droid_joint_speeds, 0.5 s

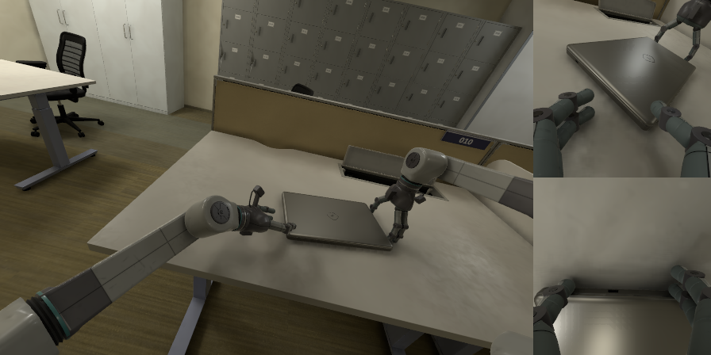R joints 54 113 -59 75 -64 77 -6, 382 -761 18, 2 4 -100, -86 51 0, 112, tips 0 -65 146, 12 64 147, -12 64 146. L joints 88 -16 -85 52 -65 31 -126, 537 -432 36, -2 -91 -41, -96 -9 26, 66, tips 0 43 146, 12 -40 147, -12 -40 147. Torso joints 123. Camera 240 -63 454, 62 -59 -52, -59 -79 18

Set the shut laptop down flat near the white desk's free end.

[-0.04, -0.08, 0.12, -0.01, -0.06, 0.04, -0.03, 0.11, 0.000, 0.000, 0.000, 0.000, 0.000, 0.000, 0.000, 0.000, 0.000, -0.01, -0.04, 0.00, -0.04, 0.00, -0.01, -0.01, 0.48, 0.000, 0.000, 0.000, 0.000, 0.000, 0.000, 0.000, 0.000, 0.000, 0.000]
